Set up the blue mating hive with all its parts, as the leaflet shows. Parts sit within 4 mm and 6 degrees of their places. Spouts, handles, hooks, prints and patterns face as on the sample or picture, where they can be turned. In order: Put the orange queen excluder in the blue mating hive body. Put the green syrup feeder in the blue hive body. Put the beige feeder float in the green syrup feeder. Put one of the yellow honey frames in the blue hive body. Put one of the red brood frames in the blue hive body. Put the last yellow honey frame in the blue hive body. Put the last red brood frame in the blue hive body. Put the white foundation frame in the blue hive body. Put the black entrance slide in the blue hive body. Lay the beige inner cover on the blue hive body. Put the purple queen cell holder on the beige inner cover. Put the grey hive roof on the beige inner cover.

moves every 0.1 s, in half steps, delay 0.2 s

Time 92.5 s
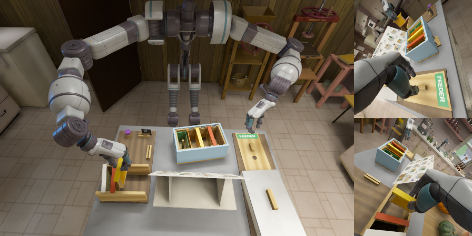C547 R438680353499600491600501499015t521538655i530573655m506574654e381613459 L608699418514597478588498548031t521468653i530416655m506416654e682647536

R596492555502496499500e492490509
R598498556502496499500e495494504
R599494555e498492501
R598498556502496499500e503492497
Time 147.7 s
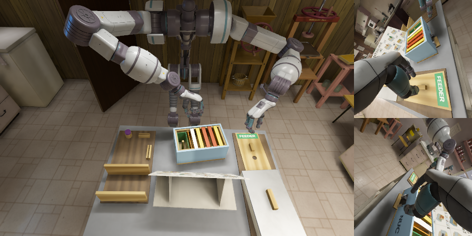C547 R519697440510594467599492507021t529525654i530591655m508542602e396576453 L608699418514597478588498548031t521468653i530416655m506416654e682647537

R396514491500518506500e415506572
R393514491501518504500e403528587
R390514491500516503500e398548602
R390514491500516503500e404556610
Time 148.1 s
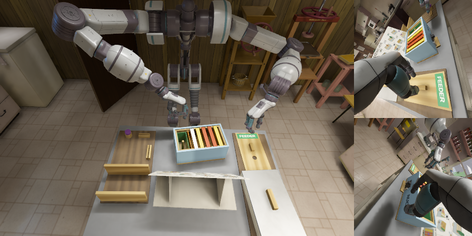C547 R499699438505594467600493497021t529525654i530591655m508542602e382577465 L608699418514597478588498548031t521468653i530416655m506416654e682647537

R393514491501518504500e413558613
R394512490501518504500e427556615
R396514491500516503500e435556618
R394512490498516504500e445552617
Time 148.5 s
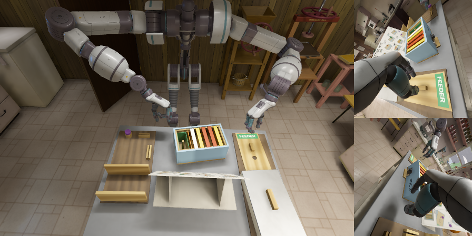C547 R476702436500594467599495484021t529525654i530591655m508542602e360589488 L608698418514596478588498548031t521468653i530416655m506416654e682647537

R391516492500516506500e455560617
R393512491501516504500e463566618
R393512491500516503500e474564614
R394518493500516503500e483554601
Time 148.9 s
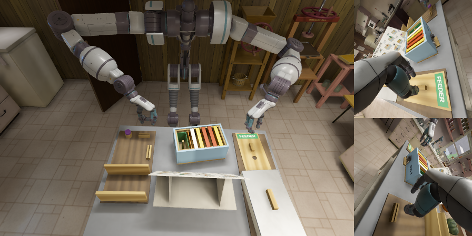C547 R453705434494594467596497473021t529525654i530591655m508542602e348601513 L608699418514597478588498548031t521468653i530416655m506416654e682647537

R404522492500516503500e491538576
R420526492500514503500
R449528493500508503500
R477526498500504503500
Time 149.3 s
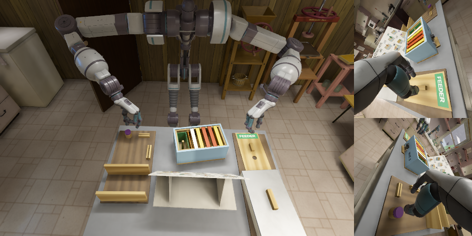C547 R431708432489594469593498462021t529525654i530591655m508542602e343612534 L608699418514597478588498548031t521468653i530416655m506416654e682647536

R493516498
hold
hold
hold
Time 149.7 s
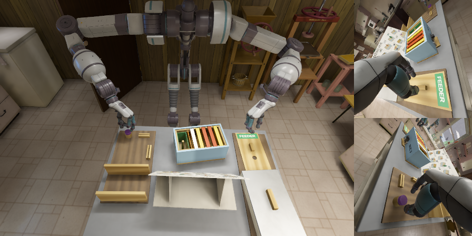C547 R424714431486594469591499458021t529525654i530591655m508542602e343613536 L608699418514597478588498548031t521468653i530416655m506416654e682647536

hold
hold
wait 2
L499502498
L497506497501502502500e499500493
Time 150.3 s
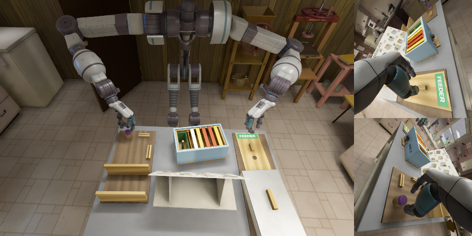C547 R424713431486594469591500458021t529525654i530591655m508542602e343613536 L608699418514597478588498548031t521468653i530416655m506416654e682647536

L496508498503504500500e499498490
L496508498503506500500e498498488
L495510497504506502500e498500488
L493514495504506502500e497502484
